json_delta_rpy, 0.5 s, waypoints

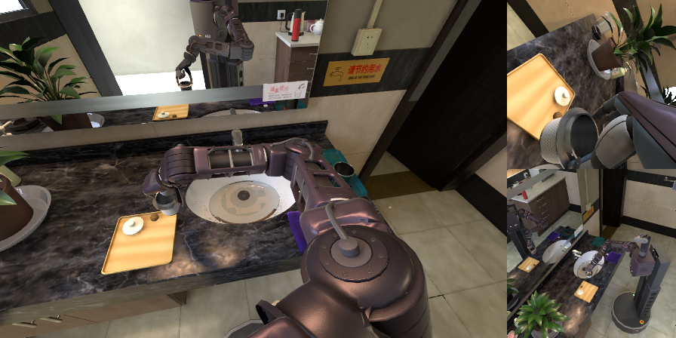R 518 -116 182, 26 -22 -94, 70 71 2, 39, tips 12 4 105, 13 74 106, 5 37 54, -8 34 48, -18 34 44. Base. Head -44 46. Camera 109 -58 637, 49 -48 -72, -70 -71 0

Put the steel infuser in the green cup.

{"arm": {"position": {"x": -51.4, "y": -144.1, "z": 15.7}, "rotation": {"roll": -0.5, "pitch": 0.5, "yaw": -19.6}, "grip": 0.30, "thumb": {"thumb_x": 0.8, "thumb_y": 13.0, "thumb_z": -0.1}, "index": {"index_x": 0.8, "index_y": -12.9, "index_z": 0.0}, "middle": {"middle_x": 0.0, "middle_y": 0.5, "middle_z": -1.3}, "ring": {"ring_x": 0.0, "ring_y": 1.2, "ring_z": -1.2}, "little": {"little_x": -0.1, "little_y": 0.4, "little_z": -1.3}}, "base": {"forward": 0.1, "left": 0.0, "turn_left": 0.0}, "head": {"pan": 0.1, "tilt": 0.0}}
